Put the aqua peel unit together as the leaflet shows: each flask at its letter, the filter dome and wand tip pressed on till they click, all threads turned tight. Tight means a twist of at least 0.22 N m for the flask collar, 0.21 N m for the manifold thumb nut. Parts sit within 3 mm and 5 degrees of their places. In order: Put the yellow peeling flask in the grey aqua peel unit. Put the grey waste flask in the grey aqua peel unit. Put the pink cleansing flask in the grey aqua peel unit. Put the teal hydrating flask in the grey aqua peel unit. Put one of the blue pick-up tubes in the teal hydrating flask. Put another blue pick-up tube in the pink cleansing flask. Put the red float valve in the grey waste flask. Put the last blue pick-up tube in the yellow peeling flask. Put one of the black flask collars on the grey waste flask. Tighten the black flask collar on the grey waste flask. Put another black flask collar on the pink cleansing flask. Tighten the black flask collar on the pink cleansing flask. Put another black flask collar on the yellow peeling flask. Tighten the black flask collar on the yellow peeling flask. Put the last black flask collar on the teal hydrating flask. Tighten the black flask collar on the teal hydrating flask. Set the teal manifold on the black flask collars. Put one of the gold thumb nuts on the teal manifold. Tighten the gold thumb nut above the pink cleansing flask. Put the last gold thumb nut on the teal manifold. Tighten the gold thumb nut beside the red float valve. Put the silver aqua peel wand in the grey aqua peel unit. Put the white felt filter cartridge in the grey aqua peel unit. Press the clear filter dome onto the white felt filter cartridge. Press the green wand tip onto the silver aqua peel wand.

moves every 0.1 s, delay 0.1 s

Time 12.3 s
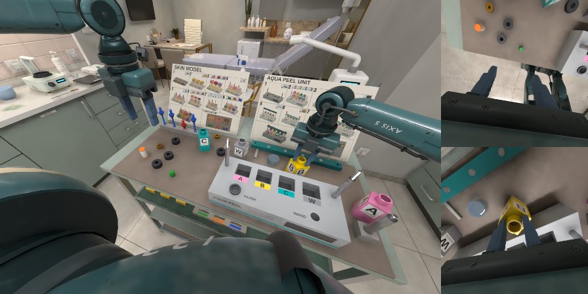C543 R570599331500600499581500441029e611545269 L450561335499600500593501463064e393503287

hold
hold
R500500500500500500490
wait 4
R500490500500502500500
R499479500500504500500
R498465499500507500500
R497455499500510500500
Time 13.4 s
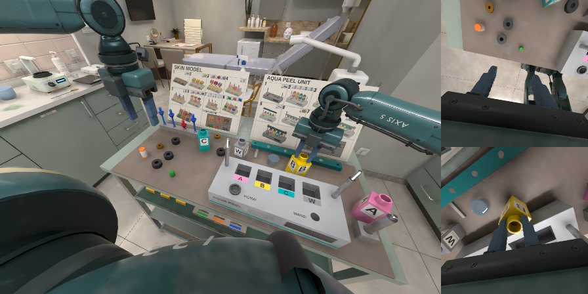C543 R569593331500600499579500438026e611543269 L450561335499600500593501463064e393503287

R493449497500512500500
R487450495500512500500
R475458491500512500500e489475506
R465470488499512500500e486472506
R457491485500512500500e486480507
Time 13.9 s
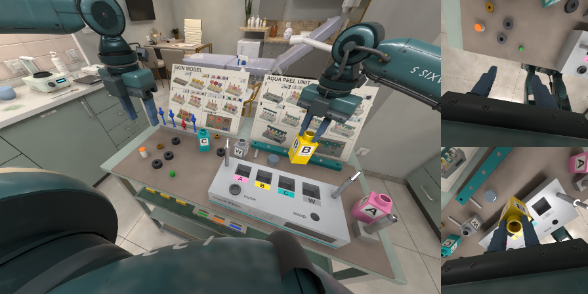C543 R561569328500600500563499422026e607531270 L450561335499600500593501463064e393503287

R454510484500513500500
R456522484500512500500
R461525486500511500500
R474523491500508501500
R489520496
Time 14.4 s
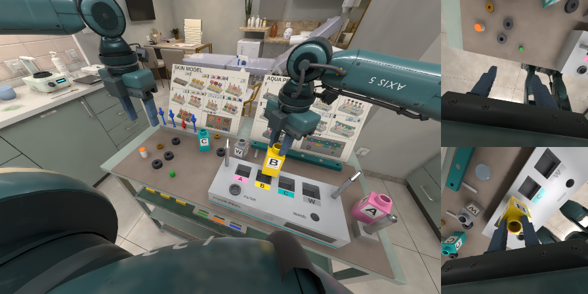C543 R539576320501600499545499411026e600528276 L450561335499600500593501464064e393503287

R498512499
R500504500500500500500
hold
hold
hold
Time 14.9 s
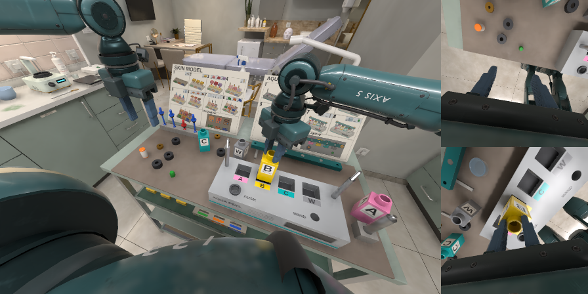C543 R538580320501600499543499410026e599531277 L450561335499600500593501463064e393503287

R500502499
R500504499
R500505500
R500505500
R500506500
R500506500
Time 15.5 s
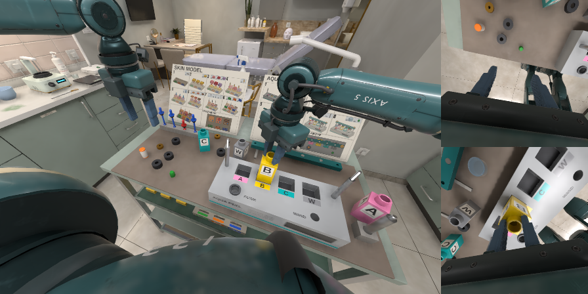C543 R538582320501600499543499410026e599532277 L450561335499600500593501463064e393503287

R500505500
R500505500
R500506500
R500506500
R500506500
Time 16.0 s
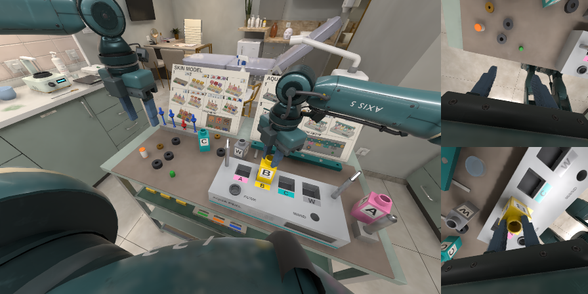C543 R538585320501600499543499410026e599533277 L450561335499600500593501463064e393503287

R500505500
R500505500
R500506500
R500506500
R500505500
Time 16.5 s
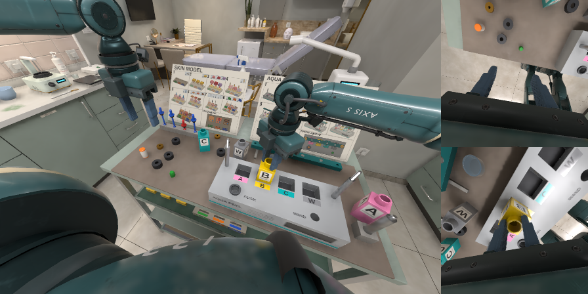C543 R538589320501600499543499410026e599535277 L450561335499600500593501463064e393503287

hold
hold
R500500500
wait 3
R500500500500500500513
hold
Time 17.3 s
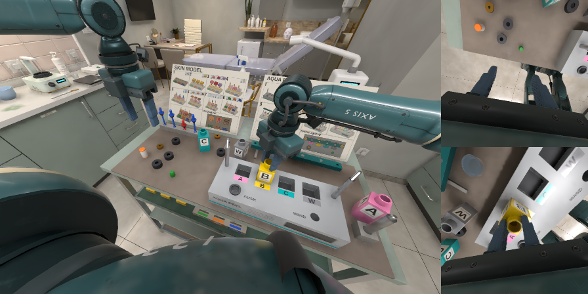C543 R538589320501600499543499410026e599535277 L450561335499600500593501463064e393503287

hold
hold
R500499500500500500509
R499491500500502501500
R498482503499505501500
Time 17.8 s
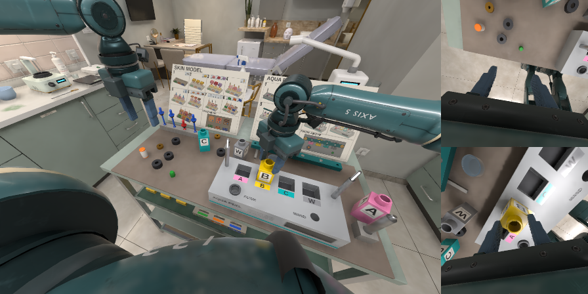C543 R538589320500600499543499410048e599535277 L450561335499600500593501463064e393503287

R492477519499511503500
R484479537498517505500
R479493549498520506500
R477508553499521506500
R477518553500521507500
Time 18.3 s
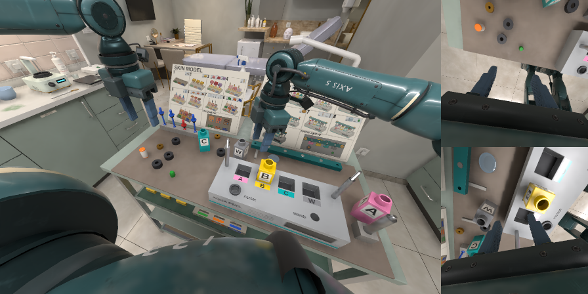C543 R532581333493600497521499402048e589533283 L450561335499600500593501463064e393503287

R479521551501520506500
R485523537502515504500
R492522521502509503500
R497514509
R500505503501501500500
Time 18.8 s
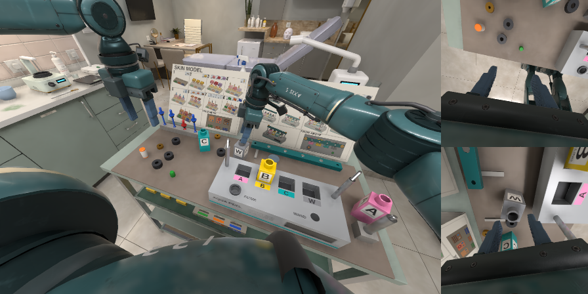C543 R522592355483599501490499401048e569540289 L450561335499600500593501463064e393503287

hold
hold
R500505500
R499509500
R499513500
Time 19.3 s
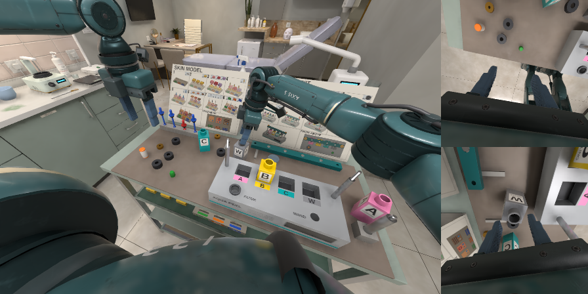C543 R522593356483599501490500401048e568541289 L450561335499600500593501463064e393503287

R499513500
R500511500
R500506500
R500503500
hold
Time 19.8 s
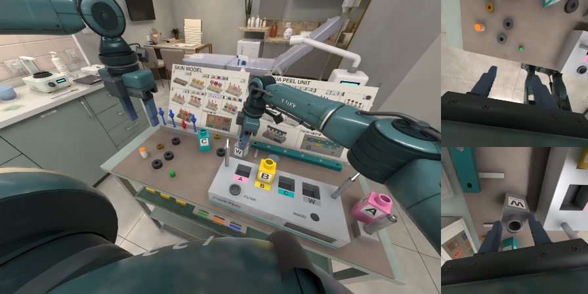C543 R522599356483599501490500401048e568544289 L450561335499600500593501463064e393503287

R500500500500501500470
hold
R500499500500500500500
hold
R500500500
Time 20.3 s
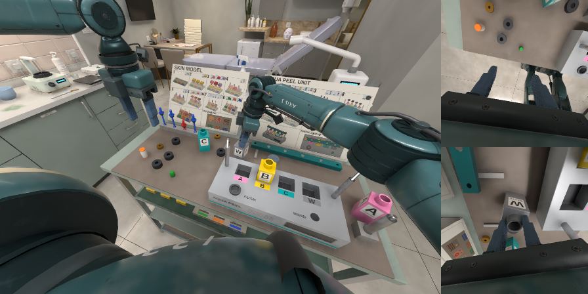C543 R522599356483599502489500401028e568544289 L450561335499600500593501463064e393503287

hold
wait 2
R500489500
R501476499500499500500
R505462494500497500500
R510452489500496500500
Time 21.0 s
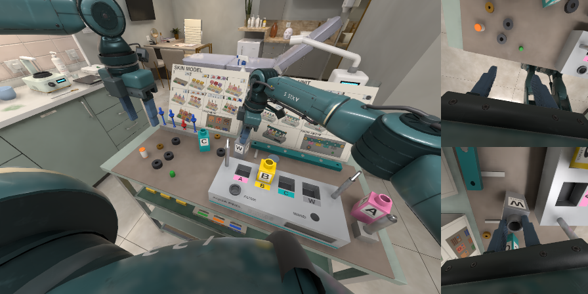C543 R522592355483599501491500400027e568541289 L450561335499600500593501463064e393503287

R519451482500497500500
R525456475499497501500
R531464468499496501500
R535471464499496500500
R538479461499496500500
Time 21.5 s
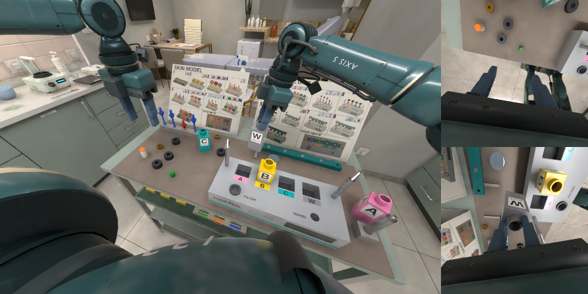C543 R535569342483599501497500400027e585530284 L450561335499600500593501463064e393503287

R540485460499496500500
R541490458499496500500
R542495458499496500500
R542502458499496500500
R540511460499496500500e536509461
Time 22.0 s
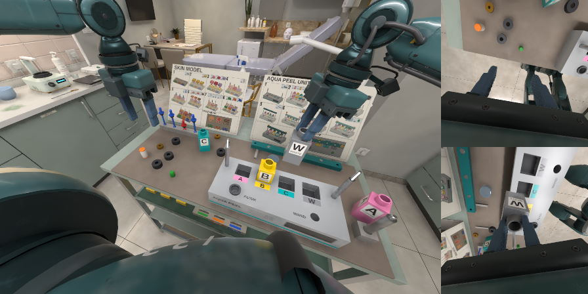C543 R554563323483599500504500400027e610529267 L450561335499600500593501463064e393503287

R534525466499496500500e530514464
R525537474499496500500e523519470
R514537486
R505528495499499500500
R501516499
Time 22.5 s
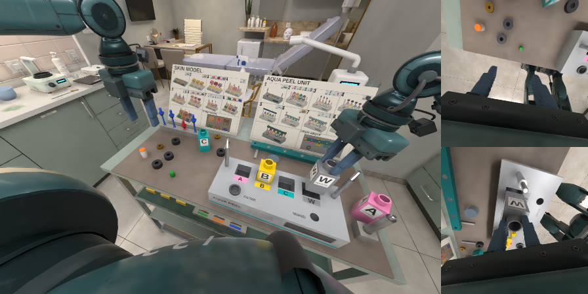C543 R570577307483598498510499401027e624537250 L449561335499600500593501464064e392503287

hold
R500500500
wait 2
R500501501
R500503501
R500505501
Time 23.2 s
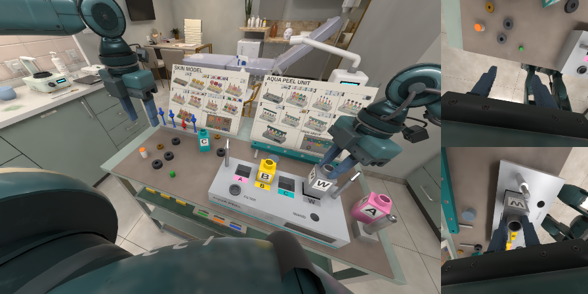C543 R570580307483599497511499401027e625539250 L450561335499600500593501463064e393503287

R500506501
R500506500
R499505500
R500505500
R500506500
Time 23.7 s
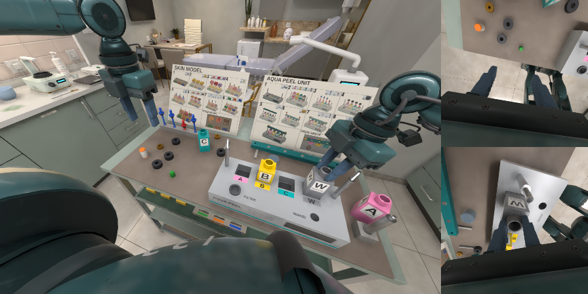C543 R570583307483599497511499401027e625540250 L450561335499600500593501463064e393503287

R500506500
R500506500
R500506500
R500505499
R500505500
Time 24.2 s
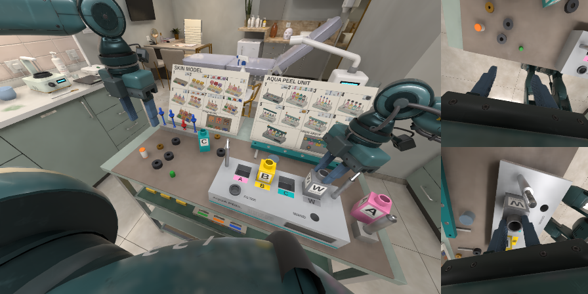C543 R570586307483598497511499401027e625541250 L450561335499600500593501463064e393503287

R500506500
R500506500
R500506500
R500504500
R500500500
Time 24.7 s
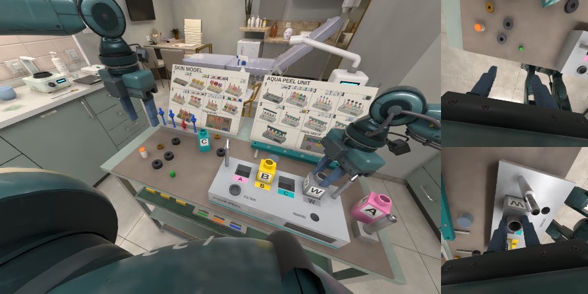C543 R570589307483598497511499401027e625543250 L450561335499600500593501463064e393503287

hold
hold
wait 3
R500500500500500500512
hold
hold
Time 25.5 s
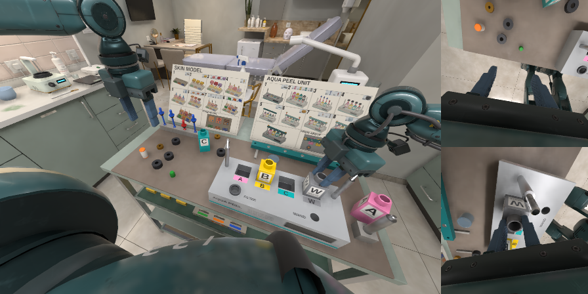C543 R570589307483598497511499401027e625543250 L450561335499600500593501463064e393503287

hold
R500499500500500500509
R500491500
R501481500500502499500
R504467499500506498500
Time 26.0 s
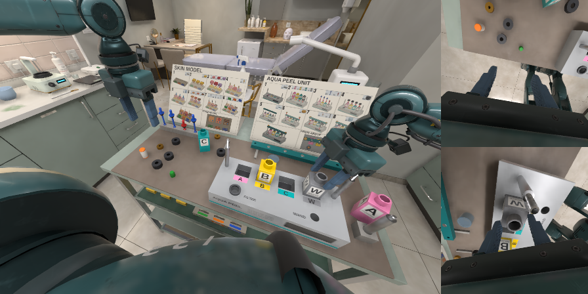C543 R570589307483598497511499401048e625542250 L450561335499600500593501463064e393503287

R510456498500509497500
R524459494500511496500
R538472490500512495500
R546494488500512496500
R549514487499512496500
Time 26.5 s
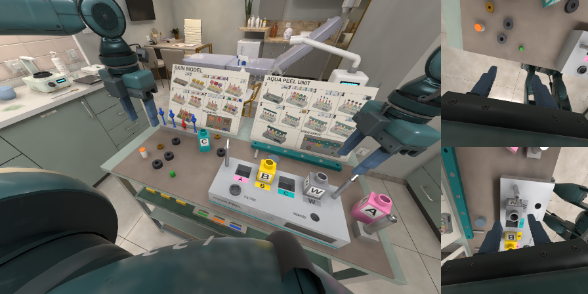C543 R580569305489599500494499400048e627534245 L450561335499600500593501463064e393503287

R549526487499512495500
R547531487499511495500e510510469
R542534488499511496500e507509474
R537536490499511496500e505510479
R524532494499508497500
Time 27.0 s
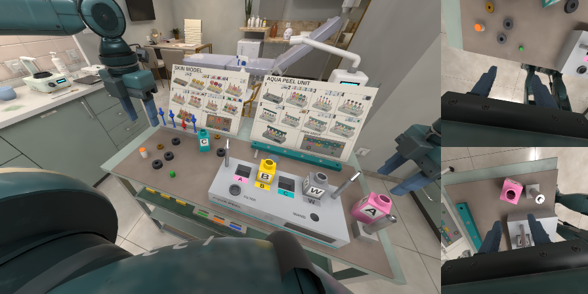C543 R605582298496600500472499404048e633539229 L450561335499600500593501463064e392503287

R511525497499505498500
R503514499
R500505500
hold
hold
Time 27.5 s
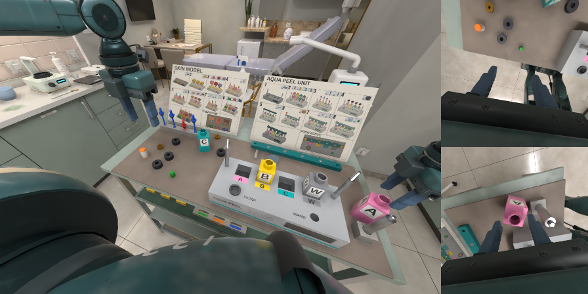C543 R611593296499600499464499407048e634543225 L450562335499600500593501463064e392503287

R499504500
R498508500
R498512500
R499513501
R500511500
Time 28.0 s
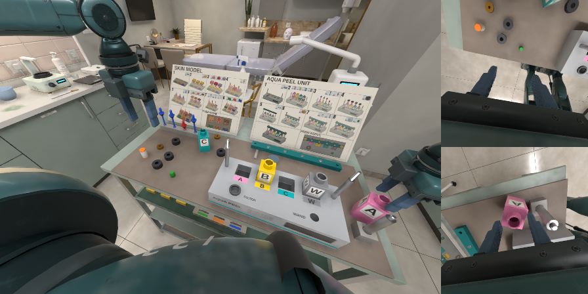C543 R611597296500600499464499407048e634544225 L450562335499600500593501463064e392503287

R501506500
R500502500
R500501500
R500500500500500500471
hold
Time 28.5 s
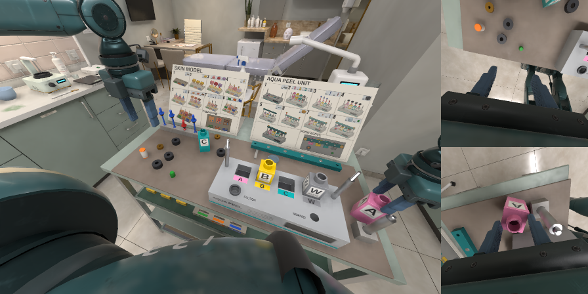C543 R611600296500600499464499407048e634545225 L450562335499600500593501463064e392503287

hold
hold
hold
hold
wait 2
R500488500500499500500
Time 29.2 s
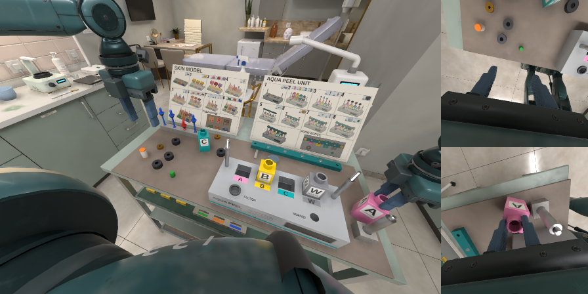C543 R611600296499600499464499407027e634545225 L450562335499600500593501463064e392503287

R499473500500498500500
R498457501500497500500
R496447501500496500500
R492441502500495500500e497479510
R488441503500494500500e495476514
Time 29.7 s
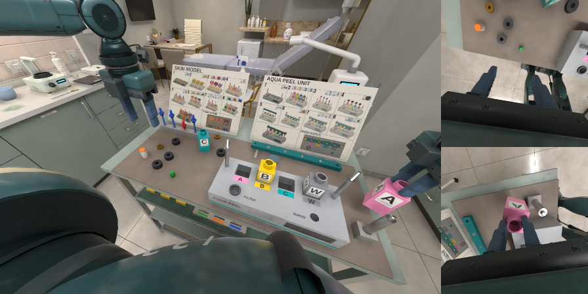C543 R609580297500600500469499405027e633540226 L450562335499600500593501463064e392503287

R483442506500494500500e492470518
R478445508499495500500e488460518
R470450510500495500500e483452517
R463455512500494500500e479453518
R455465514500494500500e475458521
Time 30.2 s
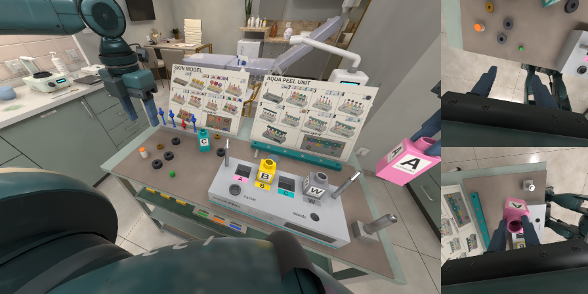C543 R599552300500600499478499402027e628521235 L450561335499600500593501463064e392503287

R449475517500495500500e474468526
R445487519500495500500e473479531
R443496519500495501500e472486533
R443504519501495501500
R444509519501495500500
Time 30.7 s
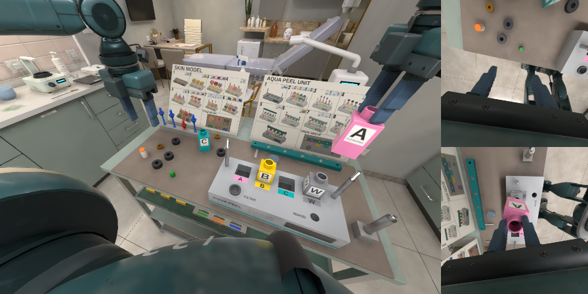C543 R569541310500600498489498401027e613505250 L450561335499600500593501464064e393503287

R444515519500494500500
R445518519500494501500
R447522518500495501500e465502529
R449526517501495500500
R453533515501495500500
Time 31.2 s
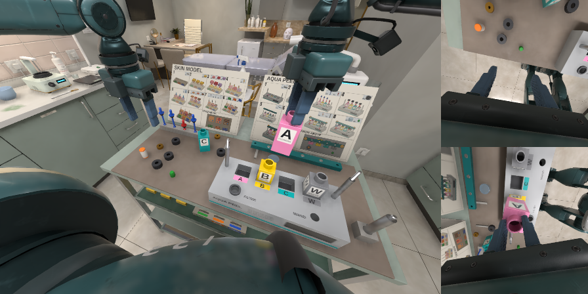C543 R539550320500600498499498400027e595504268 L450561335499600500593501463064e393503287

R459540514500495500500
R469548511500495500500
R479552508501495501500
R489545504501496501500
R497532501500498500500
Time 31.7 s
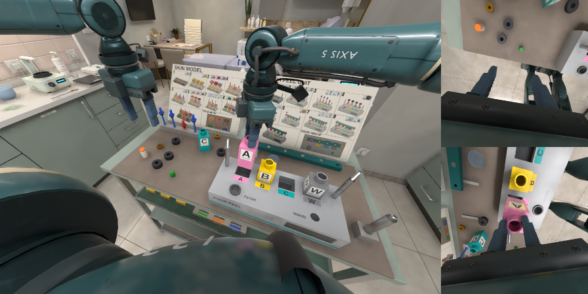C543 R522574326500600499508499400027e582514280 L450561335499600500593501463064e393503287

R500517500500499500500
hold
hold
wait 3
R500501501
R500503501
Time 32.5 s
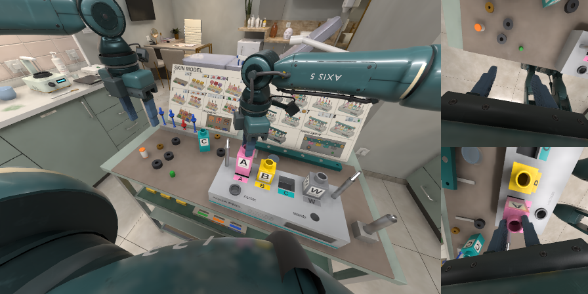C543 R521580326500600499510499400027e581518282 L450561335499600500593501463064e393503287

R500505500
R500505500
R501506500
R500506500
R500506500
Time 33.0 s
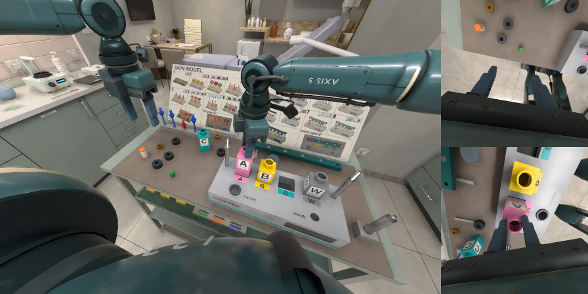C543 R521583326500600499510499400027e582520282 L450561335499600500593501463064e393503287

R500506500
R500506500
R500505500
R500505500
R500506500
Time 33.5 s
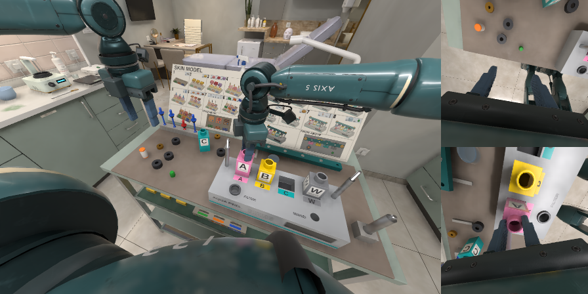C543 R521586326500600499510499400027e582521283 L450561335499600500593501463064e393503287

R500506500
R500505500
R500505500
R500506500
R500504500
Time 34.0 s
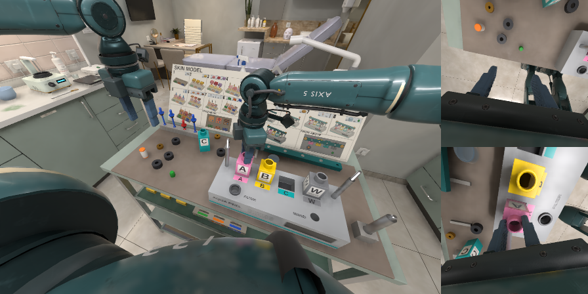C543 R521589326500600499510499400027e582523283 L450561335499600500593501463064e393503287

R500500500
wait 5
R500500500500500500512
hold
hold
hold
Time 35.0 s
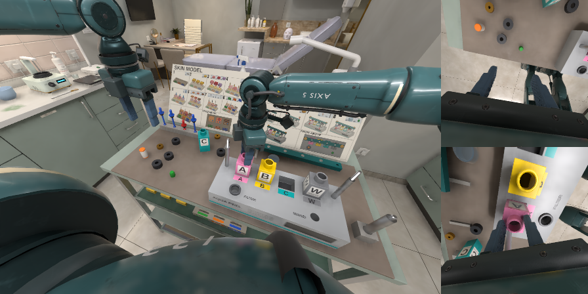C543 R521589326500600499510499400034e582523283 L450561335499600500593501463064e393503287

hold
R502492498500501500500
R506483496500502500500
R520478488500505500500
R536479479500508500500
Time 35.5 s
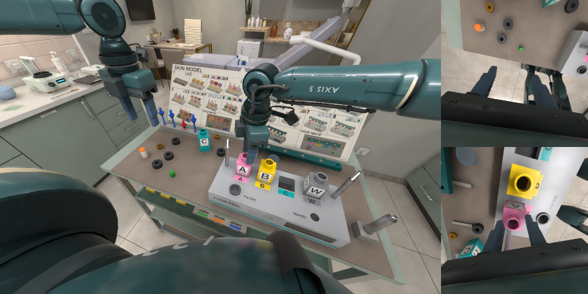C543 R523585325500600499508499400039e583521282 L450561335499600500593501463064e393503287

R546482473500509500500
R549486470500509500500
R549489469500510500500
R549490470499510500500e540494460
R550491470499510500500e537496457
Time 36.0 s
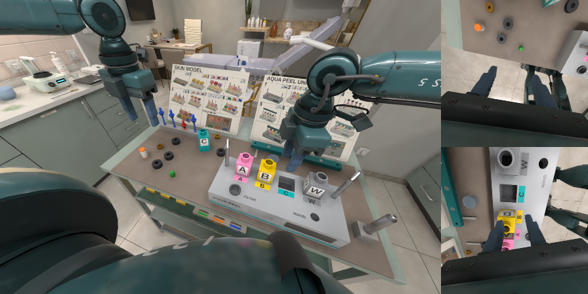C543 R548576310500600500490500401039e606515266 L450561335499600500593501463064e392503287

R550493469499510499500e536500454
R551493469499510499500e533504451
R551493470499510500500e529508449
R551494469499510500500e526512447
R550494469500510499500e522514447
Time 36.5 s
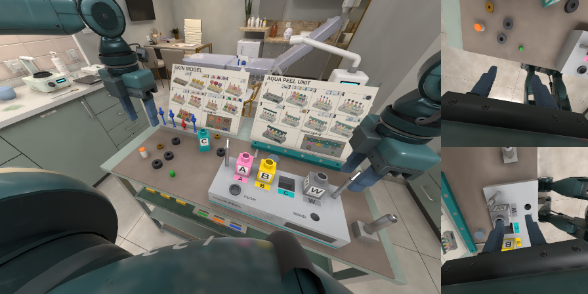C543 R575572293499600500472499404039e624516241 L450561335499600500593501463064e393503287

R551494469500510499500e517517448
R551495469499510500500e513520448
R550496469499510500500e508521451
R549497470499509499500
R541500476499508499500
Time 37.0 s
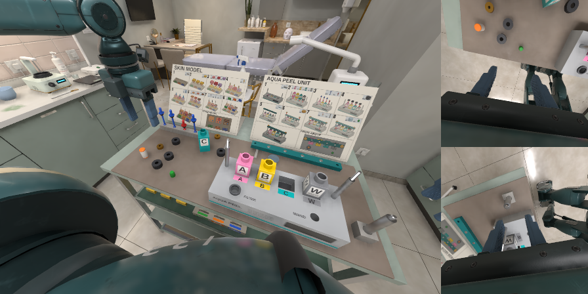C543 R601569277499600500455500411039e633526212 L449561335499600500593501463064e392503287

R529503483499506499500
R516503491
hold
hold
R501500500
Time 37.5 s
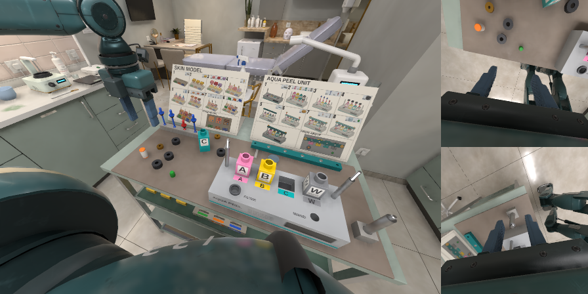C543 R612570270500600499449499414039e633533201 L450561335499600500593501463064e392503287

hold
R500500500 B501504500
B502512501
B503520501
R498499501500500500500 B504524502
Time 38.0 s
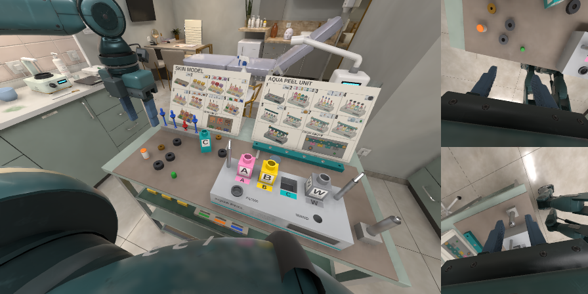C543 R612570271500600499449499414039e634533201 L449561335499600500593501464064e393503287

B504522502
B503515501
hold
hold
R500500500500500500509 B500500500
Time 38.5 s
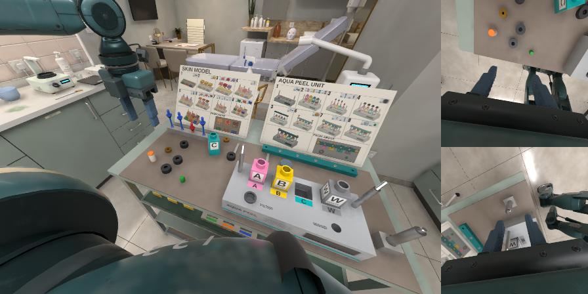C543 R612570270500600499449499414039e633533201 L450561335499600500593501463064e393503287

R492495506501501501500
R481491515501502502500
R469494526502503503500
R458499534503503505500
R452503538503503505500e495479542
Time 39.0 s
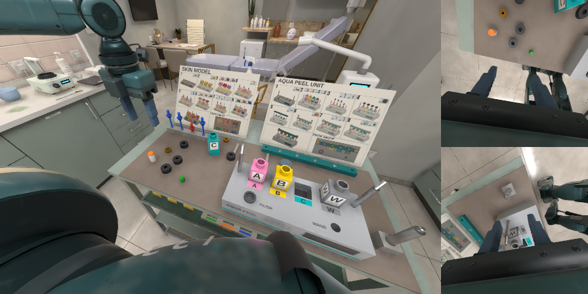C543 R602568279497600502446499416048e633529208 L449561335499600500593501463064e392503287

R451504539504504505500e492481543
R451506539504504505500e490485544
R451507539504504506500e487488545
R452508539504504506500e484490545
R452508539505504505500e481493545
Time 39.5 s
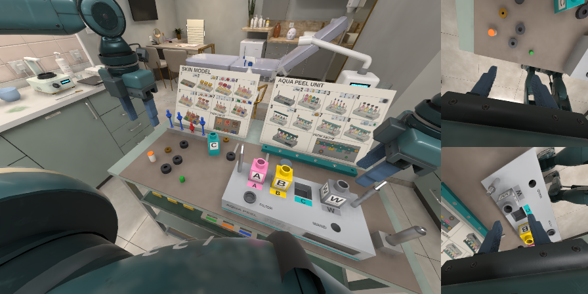C543 R576571299488599508440499420048e628520232 L450561335499600500593501463064e393503287

R451508539505504505500e478494544
R451509539504504505500
R452509539505504505500
R453509540505504505500
R453509539505504505500
